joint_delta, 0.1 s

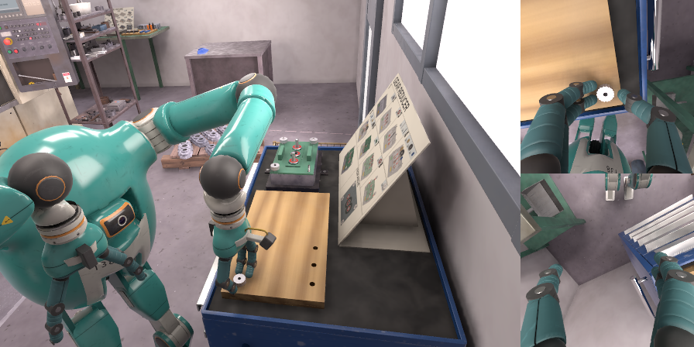R joints 109 68 -55 122 114 -103 -6, 367 -149 1074, 0 0 -100, 0 100 0, 126, tips 0 -75 146, 12 74 147, -12 74 147. L joints 125 49 -90 95 -69 82 -9, 483 57 999, 0 0 -100, 20 -98 0, 29, tips 0 24 146, 12 -22 147, -12 -22 147. Torso joints 436. Base. Camera 842 -281 1534, -54 66 -52, 80 59 -8

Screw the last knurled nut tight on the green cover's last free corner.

L500500500500500500500490t500495500i500506500m500505500 B500500500
